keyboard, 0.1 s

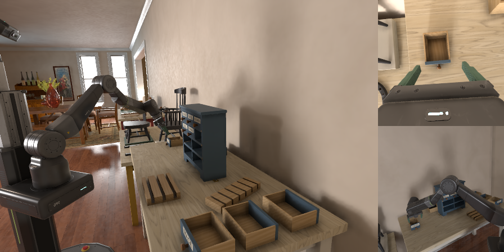R -185 358 1470, 41 90 13, 32 -1 -95, 106. Base. Camera 1252, -1 21 98, 100 4 0

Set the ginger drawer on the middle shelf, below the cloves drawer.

> d1 f7 w3
